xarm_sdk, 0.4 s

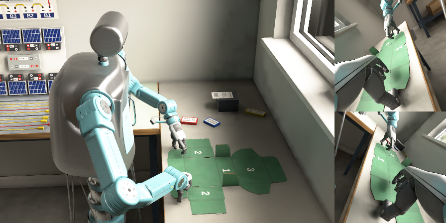R 361 -138 809, 6 13 -99, 40 90 15, 33, tips 13 13 108, 16 78 107, 6 43 74. L 341 153 809, 8 -12 -99, -51 85 -15, 33, tips 13 -13 108, 16 -78 107, 6 -44 75. Base. Camera 349 -1428 1898, -3 88 -48, 100 3 -2
right.set_servo_cartesian([361.5, -138.5, 809.0, 171.5, 0.2, 155.9])
right.set_gripper_position(291)
right.move_thumb(13.5, 12.9, 108.2)
right.move_index(15.9, 78.1, 107.3)
right.move_middle(6.0, 43.4, 74.5)
left.set_servo_cartesian([341.1, 153.5, 808.6, -171.6, 0.1, -148.7])
left.set_gripper_position(296)
left.move_thumb(13.2, -12.5, 108.4)
left.move_index(15.9, -78.1, 107.2)
left.move_middle(6.1, -43.7, 74.5)
base.move(0.0, 0.0, 0.0)

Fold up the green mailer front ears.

right.set_servo_cartesian([360.5, -120.0, 842.5, 171.0, 0.0, 152.4])
right.set_gripper_position(143)
right.move_thumb(18.5, 18.0, 105.2)
right.move_index(15.9, 78.2, 107.3)
right.move_middle(6.1, 43.3, 74.1)
left.set_servo_cartesian([344.1, 135.3, 841.8, -171.4, -0.1, -145.0])
left.set_gripper_position(149)
left.move_thumb(17.7, -18.0, 105.9)
left.move_index(15.9, -78.3, 107.3)
left.move_middle(6.1, -43.7, 73.9)
base.move(-0.1, 0.0, 0.0)
